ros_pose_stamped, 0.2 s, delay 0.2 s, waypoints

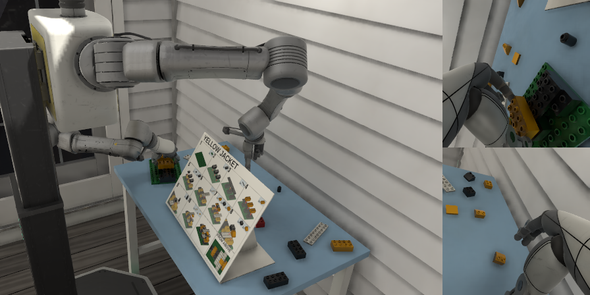R 572 -152 900, 0 0 -100, 74 67 0, 92, tips 10 -2 134, 25 107 135, 7 107 135, -11 43 71. L 378 151 792, 16 47 -87, -95 33 0, 40, tips 12 -13 134, 15 -89 135, 7 -48 68, -12 -47 60. Base. Camera -170 -1097 1572, 49 74 -46, 85 -52 6
right_pose: {position: {x: 0.5721, y: -0.1525, z: 0.9000}, orientation: {x: 0.404, y: 0.915, z: 0.000, w: 0.001}}
right_gripper: {position: 0.0925}
right_thumb: {thumb_x: 0.0100, thumb_y: -0.0019, thumb_z: 0.1339}
right_index: {index_x: 0.0254, index_y: 0.1068, index_z: 0.1352}
right_middle: {middle_x: 0.0066, middle_y: 0.1068, middle_z: 0.1352}
right_ring: {ring_x: -0.0107, ring_y: 0.0433, ring_z: 0.0712}
left_pose: {position: {x: 0.3777, y: 0.1506, z: 0.7920}, orientation: {x: -0.561, y: 0.787, z: 0.149, w: 0.208}}
left_gripper: {position: 0.0399}
left_thumb: {thumb_x: 0.0124, thumb_y: -0.0128, thumb_z: 0.1337}
left_index: {index_x: 0.0148, index_y: -0.0895, index_z: 0.1351}
left_middle: {middle_x: 0.0066, middle_y: -0.0483, middle_z: 0.0675}
left_ring: {ring_x: -0.0116, ring_y: -0.0469, ring_z: 0.0601}
base: {forward: 0.0000, left: 0.0000, turn_left: 0.000}

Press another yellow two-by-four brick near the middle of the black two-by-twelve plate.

right_pose: {position: {x: 0.6005, y: -0.2402, z: 0.8800}, orientation: {x: 0.512, y: 0.859, z: 0.001, w: 0.001}}
right_gripper: {position: 0.0870}
right_thumb: {thumb_x: 0.0104, thumb_y: -0.0007, thumb_z: 0.1340}
right_index: {index_x: 0.0254, index_y: 0.1027, index_z: 0.1357}
right_middle: {middle_x: 0.0066, middle_y: 0.1039, middle_z: 0.1352}
right_ring: {ring_x: -0.0107, ring_y: 0.0438, ring_z: 0.0715}
left_pose: {position: {x: 0.3830, y: 0.1591, z: 0.8220}, orientation: {x: -0.556, y: 0.790, z: 0.150, w: 0.212}}
left_gripper: {position: 0.0446}
left_thumb: {thumb_x: 0.0118, thumb_y: -0.0083, thumb_z: 0.1337}
left_index: {index_x: 0.0148, index_y: -0.0940, index_z: 0.1353}
left_middle: {middle_x: 0.0066, middle_y: -0.0478, middle_z: 0.0695}
left_ring: {ring_x: -0.0116, ring_y: -0.0465, ring_z: 0.0616}
base: {forward: 0.0007, left: -0.0007, turn_left: 0.000}
